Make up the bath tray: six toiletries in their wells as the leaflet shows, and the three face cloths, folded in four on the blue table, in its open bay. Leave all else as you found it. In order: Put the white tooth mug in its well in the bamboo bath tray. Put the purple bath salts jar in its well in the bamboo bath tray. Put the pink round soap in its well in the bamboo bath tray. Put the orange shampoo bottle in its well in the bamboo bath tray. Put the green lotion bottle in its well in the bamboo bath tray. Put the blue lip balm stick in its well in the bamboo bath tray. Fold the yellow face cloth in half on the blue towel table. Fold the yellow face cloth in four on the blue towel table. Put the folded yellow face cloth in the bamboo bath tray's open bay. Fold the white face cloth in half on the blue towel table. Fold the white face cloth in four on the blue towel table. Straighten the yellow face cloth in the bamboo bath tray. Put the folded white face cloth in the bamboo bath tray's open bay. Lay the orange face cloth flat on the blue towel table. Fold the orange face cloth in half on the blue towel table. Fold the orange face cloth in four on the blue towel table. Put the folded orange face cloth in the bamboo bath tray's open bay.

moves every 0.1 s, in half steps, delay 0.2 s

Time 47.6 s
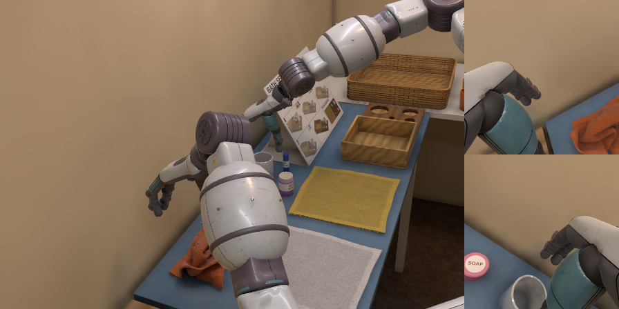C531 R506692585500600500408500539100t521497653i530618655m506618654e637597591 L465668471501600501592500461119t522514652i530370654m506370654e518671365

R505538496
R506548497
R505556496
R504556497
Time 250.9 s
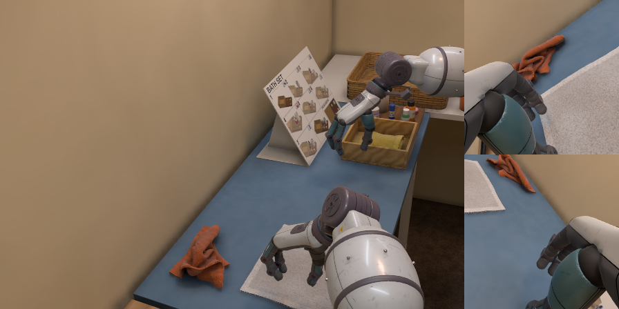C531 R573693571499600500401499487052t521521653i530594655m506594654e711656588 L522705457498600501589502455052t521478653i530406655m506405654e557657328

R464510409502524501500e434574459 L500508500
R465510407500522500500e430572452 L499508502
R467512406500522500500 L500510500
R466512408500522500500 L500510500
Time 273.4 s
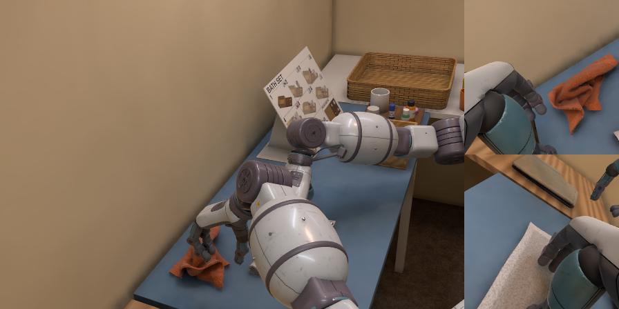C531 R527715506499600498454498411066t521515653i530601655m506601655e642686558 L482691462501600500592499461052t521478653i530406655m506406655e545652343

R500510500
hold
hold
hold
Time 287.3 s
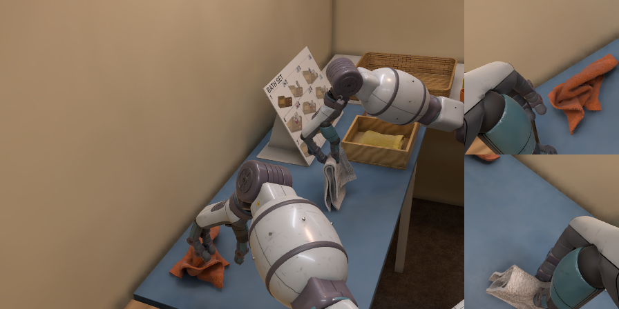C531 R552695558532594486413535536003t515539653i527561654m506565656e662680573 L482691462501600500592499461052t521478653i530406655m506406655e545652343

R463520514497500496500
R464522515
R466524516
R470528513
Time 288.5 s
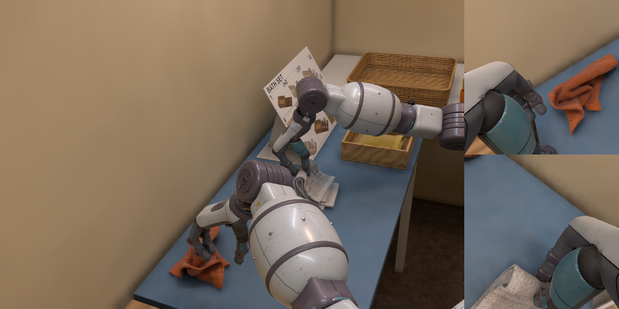C531 R532710567532594486413534536003t515539653i527561654m506565656e649680568 L482691462501600500592499461052t521478653i530406655m506406655e545652343

R471526511
R476524510503500504500
R483518506
R491510504
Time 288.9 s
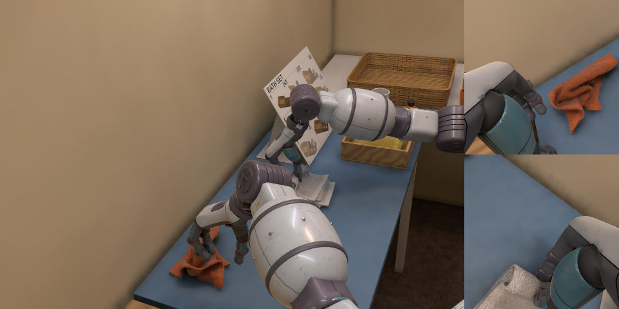C531 R527715569530595487413532536003t515539653i527561654m506565656e647681566 L482691462501600500592499461052t521478653i530406655m506406655e545652343

hold
hold
hold
hold
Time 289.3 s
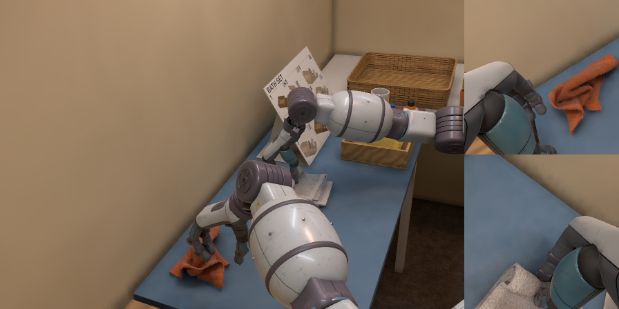C531 R525717569529595488412532536003t515539653i527561654m506565656e645681565 L482691462501600500592499461052t521478653i530406655m506406655e545652343

R503500499
R505500498
R508498498
R508498498
R506498497
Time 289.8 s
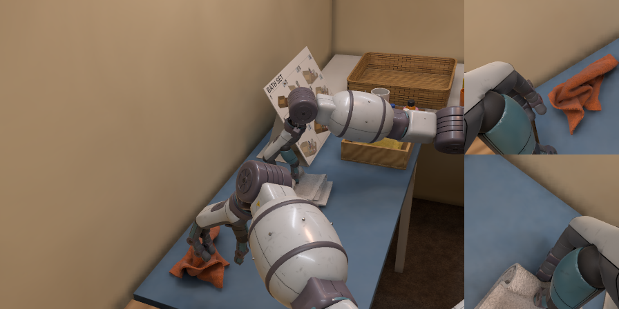C531 R526717569529595488412531536003t515539653i527561654m506565656e646681565 L482691462501600500592499461052t521478653i530406655m506406655e545652343

R506500497
R506498497
R506500497
R506498497
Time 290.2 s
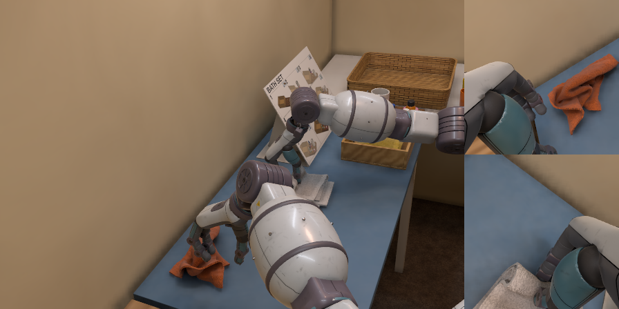C531 R527717569529595488412531536003t515539653i527561654m506565656e647681566 L482691462501600500592499461052t521478653i530406655m506406655e545652343

R506500497
R506498497
R506500497
hold
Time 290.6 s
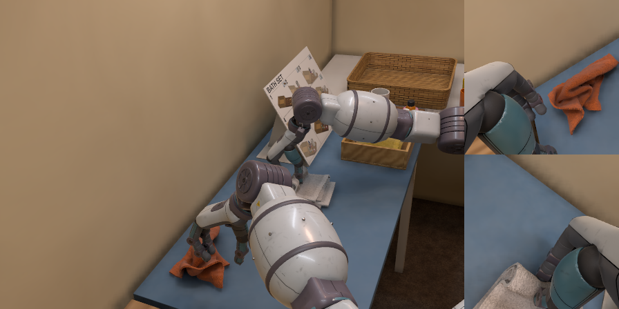C531 R529716568529595488412531537003t515539653i527561654m506565656e649682566 L482691462501600500592499461052t521478653i530406655m506406655e545652343

R503500499
hold
hold
hold
Rt508524493i502488495m501493496
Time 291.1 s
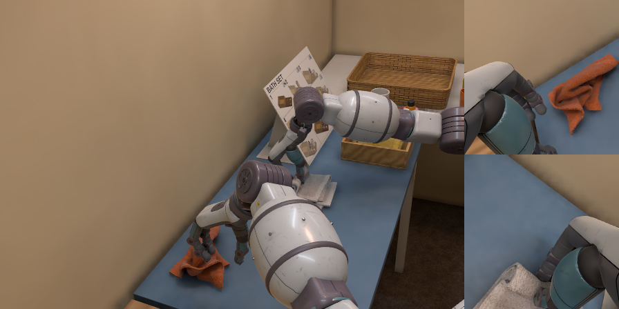C531 R530716568529595488412531536003t515539653i527561654m506565656e649682566 L482691462501600500592499461052t521478653i530406655m506406655e545652343

R497500501t507505498i503509502m500511499
Rt506483500i503532502m500529499
R497498501t505474500i501538501m500533499
R497498501t503473500i500531497m500525499
R497498501t501487500i500514498
R497500501t500497500i500504499m500503500
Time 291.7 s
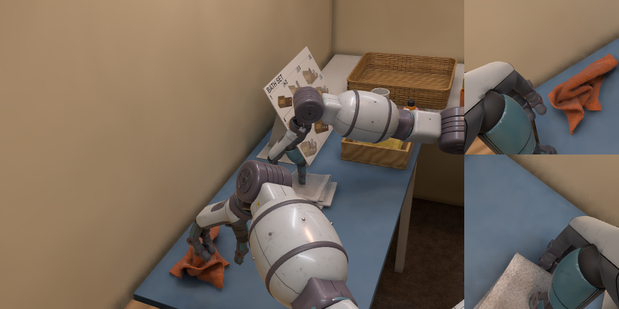C531 R529716568529595488412531536053t521521654i530594656m506595655e649682566 L482691462501600500592499461052t521478653i530406655m506406655e545652343

hold
R497498501i500499500
hold
R497498501
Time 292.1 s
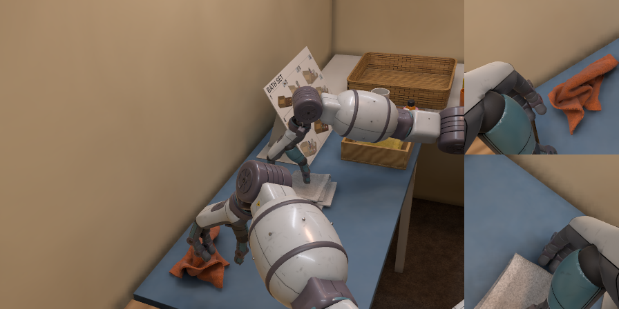C531 R529716568529595487412532537067t521514653i530602654m506602654e648681566 L482691462501600500592499461052t521478653i530406655m506406655e545652343

hold
R497498501
hold
hold
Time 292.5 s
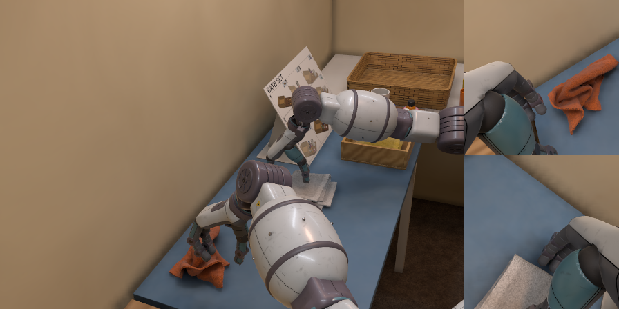C531 R528716568529595487412532537067t521514653i530602654m506601654e648681566 L482691462501600500592499461052t521478653i530406655m506406655e545652343

R499500502
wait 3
R503498499
R507496499
R509494500
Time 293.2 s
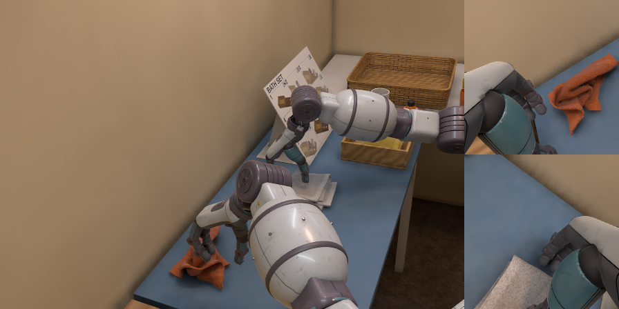C531 R528715568529595488412531537067t521514653i530601654m506601654e647681566 L482691462501600500592499461052t521478653i530406655m506406655e545652343

R510494499
R508496498
R509498496
R509500496
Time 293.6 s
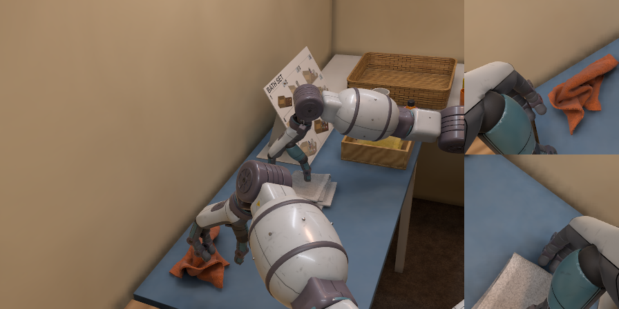C531 R530714568529595488412531537067t521514653i530601654m506601654e649681567 L482691462501600500592499461052t521478653i530406655m506406655e545652343

R509500496
R508500498
R508498498
R509500496
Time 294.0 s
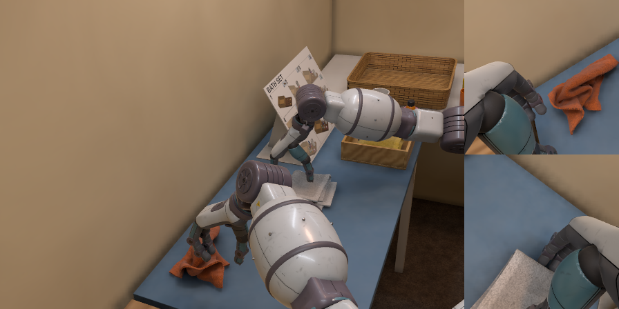C531 R532714567529595488412531537067t521514653i530601654m506601654e651682567 L482691462501600500592499461052t521478653i530406655m506406655e545652343

R509500496
R509500496
R509500496
R509500496
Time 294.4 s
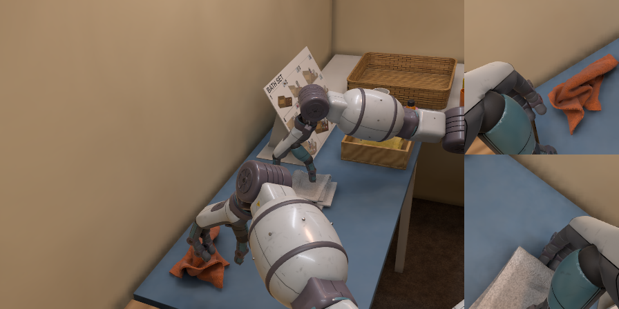C531 R533714567529595488412531537067t521514653i530602654m506601654e652682567 L482691462501600500592499461052t521478653i530406655m506406655e545652343

R511500497
R509500496
R509500496
R509500496
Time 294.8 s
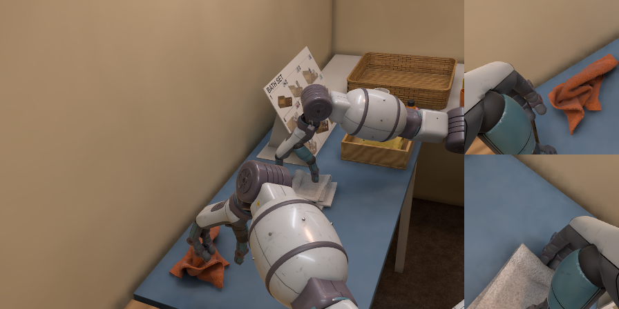C531 R536714566529595488412531537067t521514653i530602654m506601655e654683567 L482691462501600500592499461052t521478653i530406655m506406655e545652343

R508500498
hold
hold
hold
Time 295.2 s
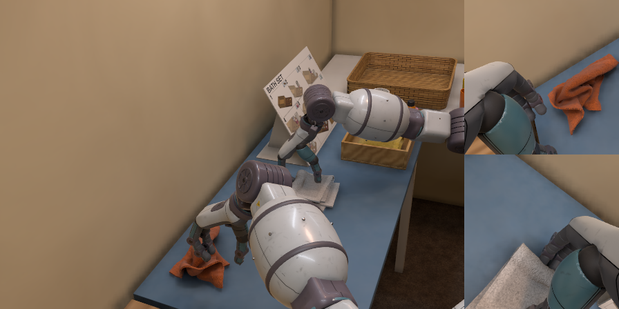C531 R537714565529595487412531537067t521514653i530602654m506601655e656683568 L482691462501600500592499461052t521478653i530406655m506406655e545652343

R504498497
R506496497
R509494496
R509494496
R509494496
R508494498
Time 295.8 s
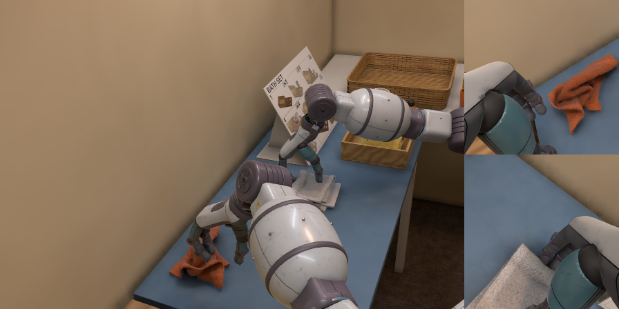C531 R538713565529595487412531536067t521514653i530602654m506601655e657683568 L482691462501600500592499461052t521478653i530406655m506406655e545652343

R508494498
R508494498
R508494498
R508496498
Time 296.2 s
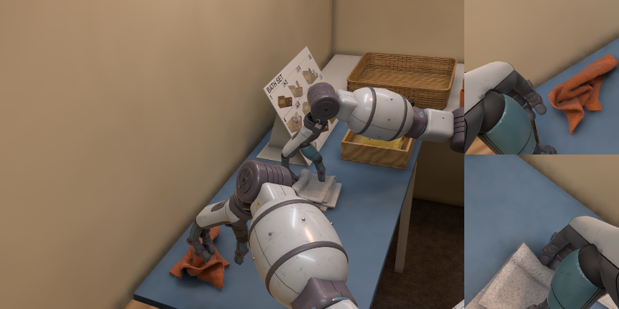C531 R540712564529595488412531536067t521514653i530602654m506601655e658683568 L482691462501600500592499461052t521478653i530406655m506406655e545652343

R509496496
R509498496
R509496496
R509498496
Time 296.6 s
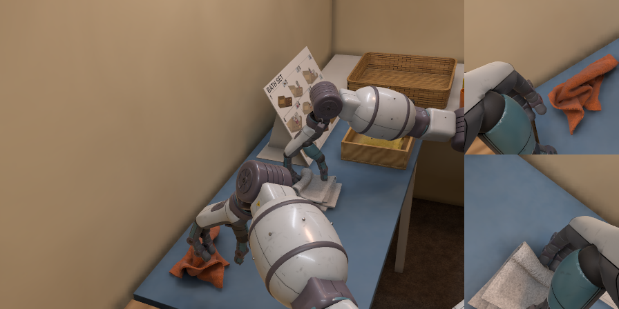C531 R542711563529595488412531537067t521514653i530601654m506601655e659683569 L482691462501600500592499461052t521478653i530406655m506406655e545652343

R509498496
R509500496
R509498496
R509498496
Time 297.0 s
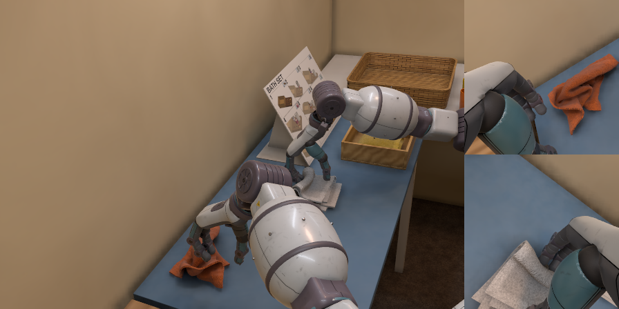C531 R543711563529595487412531537067t521514653i530602654m506601655e661683569 L482691462501600500592499461052t521478653i530406655m506406655e545652343

hold
hold
hold
R490488506503500504500t500502500i500498500m500498500
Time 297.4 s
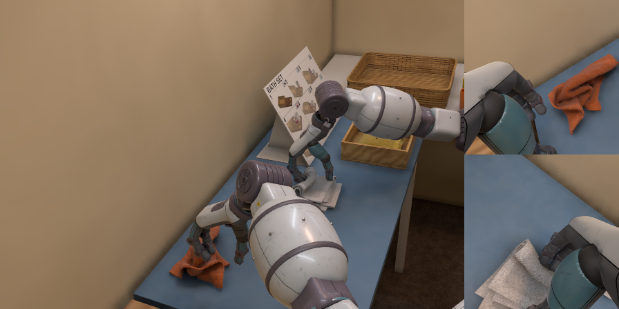C531 R545711562529595487412531537067t521514653i530601654m506601655e662683569 L482691462501600500592499461052t521478653i530406655m506406655e545652343

R482476515503500506500t500500499i500499500m501500500
R488458530506500510500t500506500i500496500m500498500
R502450542505500512500t500501500i500499500
R522446551505500512500t500501500m500499500
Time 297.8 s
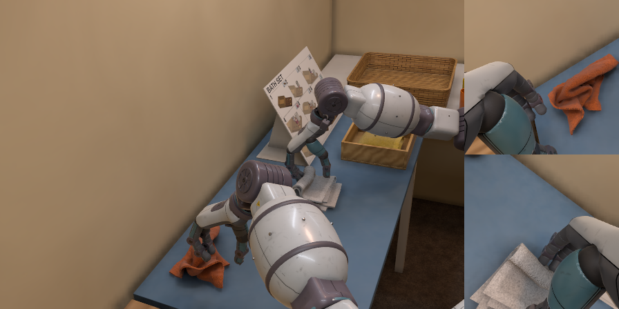C531 R542706565525596489411527537064t521516653i530600654m506601655e661682570 L482691462501600500592499461052t521478653i530406655m506406655e545652343

R536450554505500512500t500508499i500495499m500497499
R550460555504500509500t500501500i500499500m500498500
R554466555502500508500t500503500i500498500
R558478555502502505500t500497501i500501501
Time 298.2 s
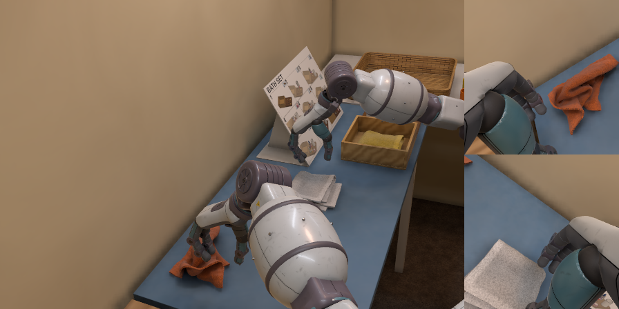C531 R548696576517598493409519538055t522522653i530596654m506598654e670678576 L482691462501600500592499461052t521478653i530406655m506406655e545652343

R561488555503502506500t500498500e579474523
R564496554
R564494554503502504500
R564496554503502504500
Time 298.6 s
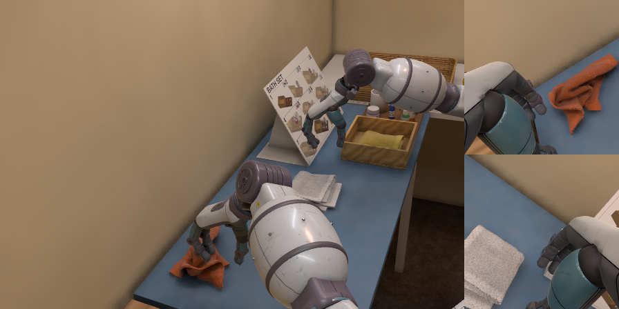C531 R560693587513599495409514539058t521519653i530597655m506598654e686673581 L482691462501600500592499461052t521478653i530406655m506406655e545652343

R564496554502502505500
R564496554502502505500
R564496554503502504500
R564496554503502504500
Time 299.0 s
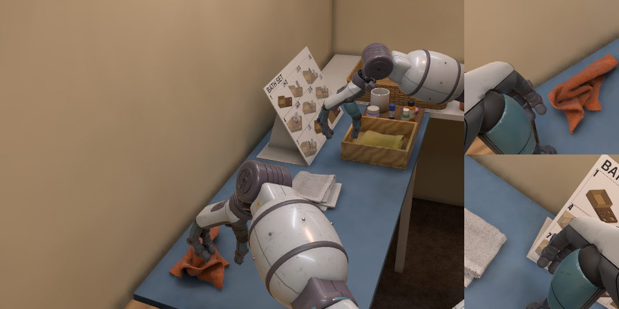C531 R573692597509599496409510540058t521519653i530597655m506598654e702668583 L482691462501600500592499461052t521478653i530406655m506406655e545652343

R562496553
R551498544501502503500
R537498532
R521500516502500501500
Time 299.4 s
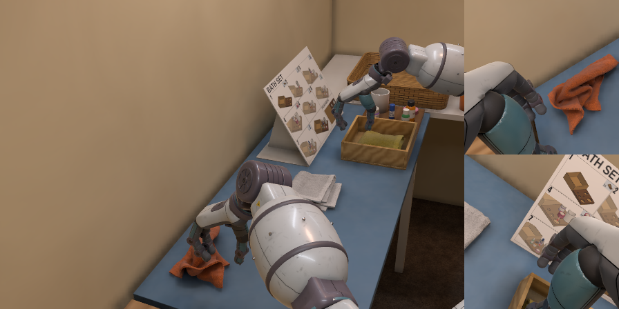C531 R585691608507600497409507541058t521519653i530597655m506598654e715663583 L482691462501600500592499461052t521478653i530406655m506406655e545652343

hold
hold
hold
hold
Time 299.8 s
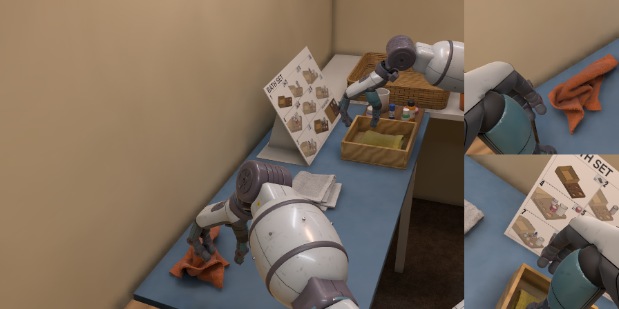C531 R588691610506600497409507541058t521519653i530597655m506598654e718662582 L482691462501600500592499461052t521478653i530406655m506406655e545652343

R503500502500494500500t500503500i500497500m500497500
R507500504500486500500t500504500m500499500
R510502506499478502500t500501500i500498500m500499500
R513502505499472502500t500502500i500498500m500499500
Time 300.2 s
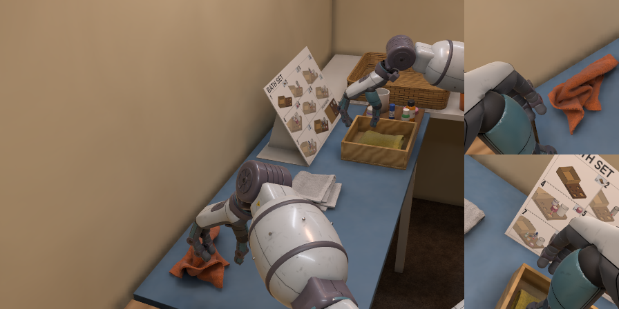C531 R588692610506600498408507537054t521521653i530595655m506596654e719661583 L482691462501600500592499461052t521478653i530406655m506406655e545652343

R515504506499468502500t500501500i500499500
R517502507501466503500t500501500
R517502507499466502500m500499500
R517504507499466502500
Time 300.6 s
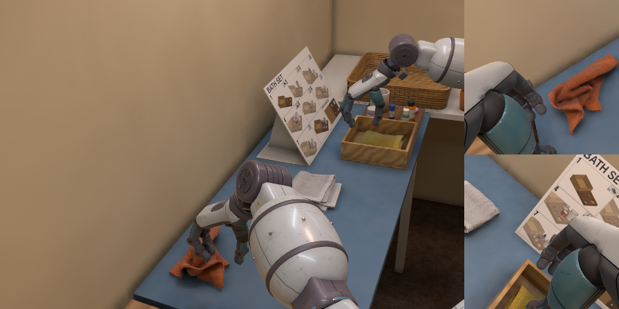C531 R591692611506600499402506520052t521522653i530594655m506595654e721659583 L482691462501600500592499461052t521478653i530406655m506406655e545652343

R516502509499466502500
R515504506499468502500
R515504506499468502500
R516504504499466502500
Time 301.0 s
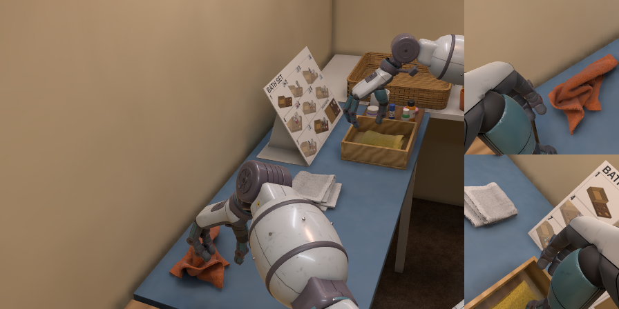C531 R594692613504600500400504496051t521522653i530594655m506594654e724657584 L482691462501600500592499461052t521478653i530406655m506406655e545652343

R515502506499466502500
R513502505500468500500
R513504505500468500500
R512504507500466500500
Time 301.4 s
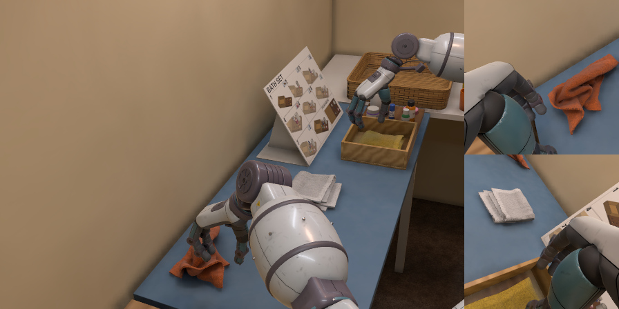C531 R597693614503600500404503473051t521522653i530594655m506594654e724655585 L482691462501600500592499461052t521478653i530406655m506406655e545652343

R513504505499466502500t500499500
R513504505499468502500
R514508503499468502500
R517510507498466499500
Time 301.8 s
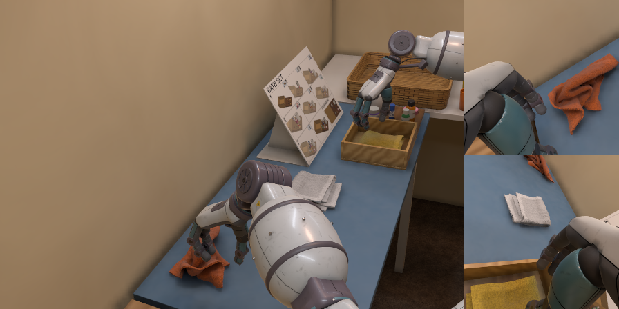C531 R600694615501600501414501449052t521522653i530594655m506594654e721654586 L482691462501600500592499461052t521478653i530406655m506406655e545652343

R517510507498466499500
R518512505500468500500
R517514503500468500500
R517514503498466499500
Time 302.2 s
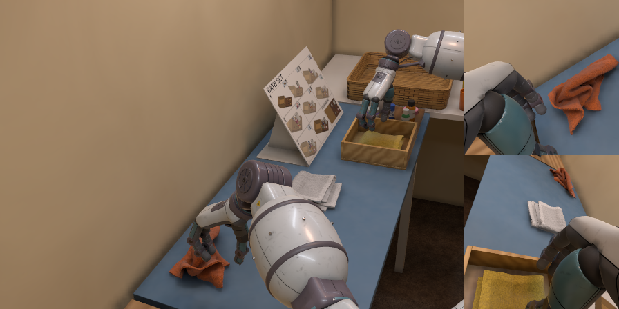C531 R603696616500600501428501431052t521521653i530594655m506594654e718653588 L482691462501600500592499461052t521478653i530406655m506406655e545652343

R511514504498466499500
R510518503500468500500
R511522501500470500500
R511528501500472500500
